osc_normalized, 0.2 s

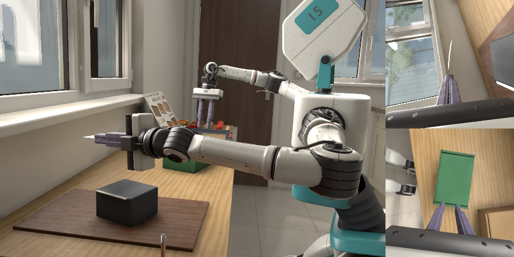R 578 -165 937, 0 21 -98, 100 2 0, 32. L 544 532 993, 98 -15 -9, -8 4 -100, 0. Base. Camera -40 1168 1163, 45 -88 -16, -89 -46 3

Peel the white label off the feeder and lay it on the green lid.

[0.000, 0.000, 0.000, 0.000, 0.000, 0.000, 0.50, 0.188, -0.200, 0.116, -0.015, -0.082, -0.026, 1.00, 0.000, 0.000, 0.000]
